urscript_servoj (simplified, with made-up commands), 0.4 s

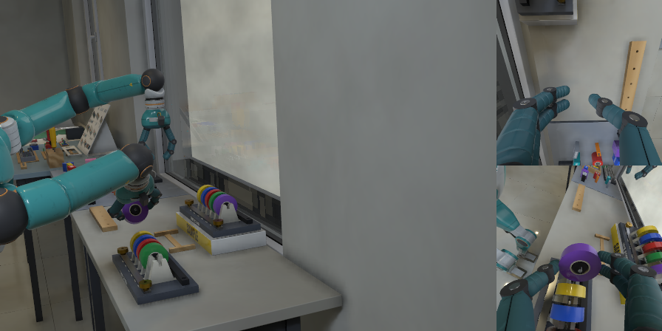R joints 73 77 -34 108 126 -67 10, 472 -132 141, -9 78 -62, 88 36 32, 53, tips 0 -35 145, 12 34 146, -12 36 147. L joints 119 84 -72 92 -77 99 -134, 539 330 192, 0 0 -100, -99 -16 0, 28, tips 0 23 145, 12 -22 147, -12 -22 147. Torso joints 345. Base. Camera 547 -1529 487, 14 97 -18, 99 -16 -6
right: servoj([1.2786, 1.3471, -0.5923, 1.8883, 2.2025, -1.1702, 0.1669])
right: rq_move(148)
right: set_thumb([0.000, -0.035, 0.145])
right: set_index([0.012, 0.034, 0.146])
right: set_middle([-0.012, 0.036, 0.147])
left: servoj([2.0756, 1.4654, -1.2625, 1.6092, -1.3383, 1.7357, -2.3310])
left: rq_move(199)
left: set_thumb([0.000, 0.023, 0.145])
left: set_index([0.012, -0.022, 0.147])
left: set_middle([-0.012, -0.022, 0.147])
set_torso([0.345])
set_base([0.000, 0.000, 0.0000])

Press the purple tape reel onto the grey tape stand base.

right: servoj([1.1544, 1.3304, -0.5262, 1.4303, 2.5559, -1.4933, -0.0443])
right: rq_move(179)
right: set_thumb([0.000, -0.019, 0.142])
right: set_index([0.012, 0.022, 0.144])
right: set_middle([-0.012, 0.023, 0.145])
left: servoj([2.0702, 1.4639, -1.2653, 1.6101, -1.3400, 1.7311, -2.3309])
left: rq_move(201)
left: set_thumb([0.000, 0.022, 0.145])
set_torso([0.347])
set_base([0.000, 0.000, 0.0001])
